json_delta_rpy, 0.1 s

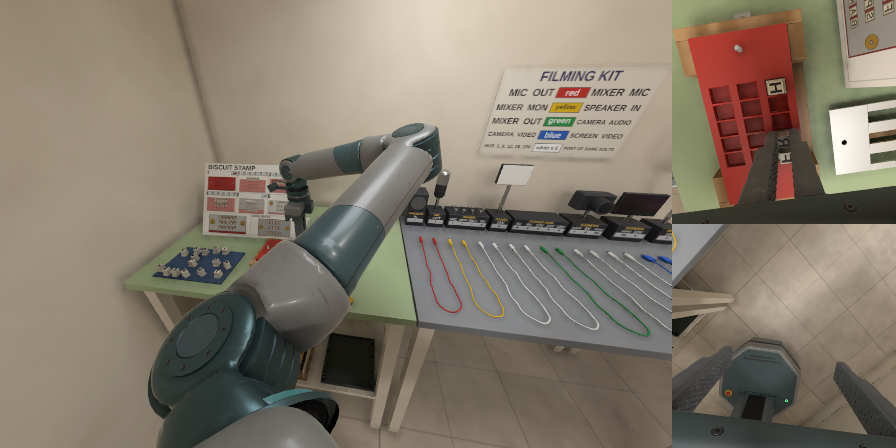R 514 -95 257, 0 0 -100, 0 -100 0, 128. L 317 690 73, 0 0 -100, 63 78 0, 15. Base. Head 60 31. Camera 101 79 526, 43 74 -51, 86 -50 0

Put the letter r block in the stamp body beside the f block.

{"left": {"position": {"x": 0.0, "y": 0.1, "z": 1.9}, "grip": 0.23}}
